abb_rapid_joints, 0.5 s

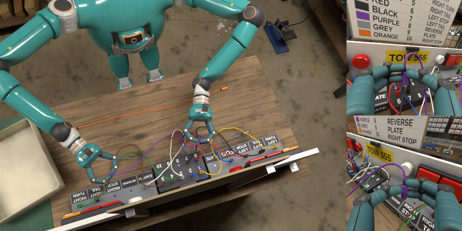R joints 114 79 -108 98 -49 -11 -127, 703 -213 154, 81 51 -28, 56 -81 17, 4, tips 0 -11 128, 12 10 130, -12 11 130. L joints 115 66 -109 110 -20 -49 -137, 683 115 169, 93 -36 -8, -35 -93 9, 3, tips 0 12 129, 12 -8 130, -12 -10 131. Torso joints 419. Base. Camera 884 -59 1110, -33 12 -94, 30 95 1
T_ROB_R: MoveAbsJ [113.6,78.8,-108.1,97.6,-48.6,-10.8,-127.2], vmax, fine, tool0;
T_ROB_R: g_MoveTo 4.2;
T_ROB_R: Set_thumb [0.0,-11.0,128.1];
T_ROB_R: Set_index [11.5,9.8,129.7];
T_ROB_R: Set_middle [-11.5,10.8,130.0];
T_ROB_L: MoveAbsJ [114.8,65.7,-109.1,110.3,-19.7,-49.1,-137.1], vmax, fine, tool0;
T_ROB_L: g_MoveTo 3.5;
T_ROB_L: Set_thumb [0.0,11.6,129.3];
T_ROB_L: Set_index [11.5,-7.8,130.3];
T_ROB_L: Set_middle [-11.5,-10.1,130.8];
Set_torso [419.4];
Set_base [0.0,0.0,0.0];

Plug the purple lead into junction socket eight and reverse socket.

T_ROB_R: MoveAbsJ [106.5,60.6,-108.2,90.3,-29.7,-46.4,-135.1], vmax, fine, tool0;
T_ROB_R: g_MoveTo 0.0;
T_ROB_R: Set_thumb [0.0,7.0,115.1];
T_ROB_R: Set_index [11.5,-4.7,121.1];
T_ROB_R: Set_middle [-11.5,-6.1,120.1];
T_ROB_L: MoveAbsJ [112.7,32.4,-105.4,86.6,4.0,-84.7,-150.5], vmax, fine, tool0;
T_ROB_L: g_MoveTo 0.0;
T_ROB_L: Set_thumb [0.0,-7.1,115.7];
T_ROB_L: Set_index [11.5,7.2,119.8];
T_ROB_L: Set_middle [-11.5,7.5,120.3];
Set_base [0.1,0.2,0.0];
